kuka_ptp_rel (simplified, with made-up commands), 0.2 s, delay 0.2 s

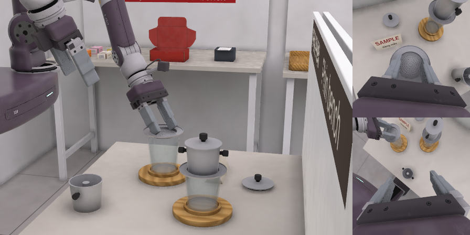R joints 2 -19 13 138 36 37 105, 310 -119 329, 27 34 -90, 73 -69 -5, 94. L joints 6 -2 67 101 126 28 18, 427 142 139, 52 -32 -79, -54 -84 -1, 50. Torso joints 792. Base. Camera 684 -1040 521, -18 94 -28, 98 19 0

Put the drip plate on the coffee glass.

R: PTP_REL {A1 0.04, A2 -0.04, A3 0.00, A4 0.04, A5 0.02, A6 0.02, A7 -0.05}
L: PTP_REL {A1 0.08, A2 1.08, A3 1.83, A4 -1.89, A5 1.39, A6 0.65, A7 -1.67}
L: GRIP(55.3)
